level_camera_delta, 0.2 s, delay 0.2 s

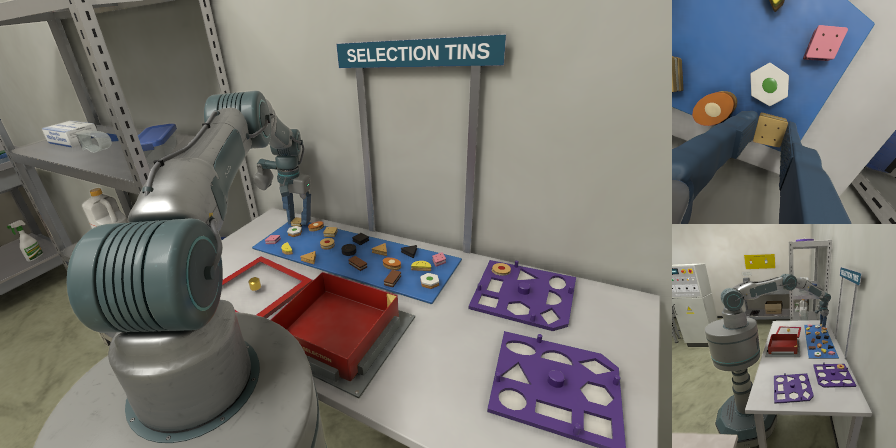R -200 584 1131, -8 100 3, -92 -9 38, 33. Base. Camera 611, -5 48 88, 99 11 0

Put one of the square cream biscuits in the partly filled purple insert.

R518473481501501500497 B500500500
